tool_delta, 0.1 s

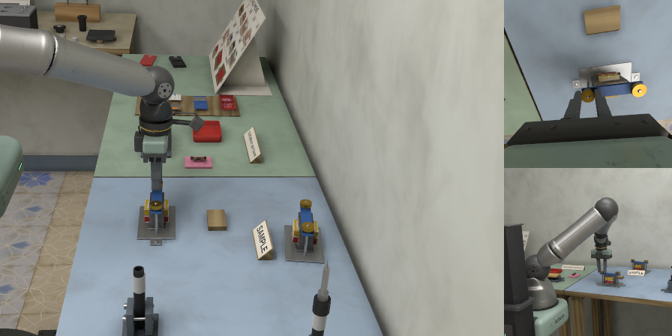R -170 667 1202, 0 100 1, 7 1 -100, 25. Base. Camera 746, 3 46 89, 100 -6 0

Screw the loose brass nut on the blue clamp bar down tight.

R501500500500500552475 B500500500
